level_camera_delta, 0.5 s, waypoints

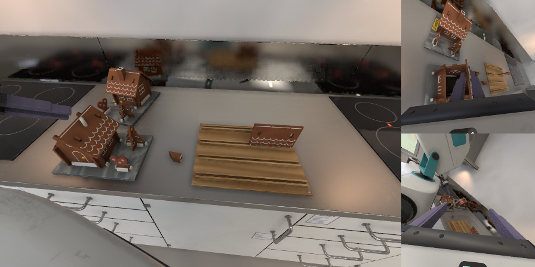R 285 41 -36, -68 7 73, 67 -35 66, 128. L -383 285 373, 63 59 49, 71 -70 -6, 17. Base. Head 25 44. Camera 454, 0 70 71, 100 0 0

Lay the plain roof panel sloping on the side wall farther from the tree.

R500501501 L521460496509515514500 B500500500 E500500
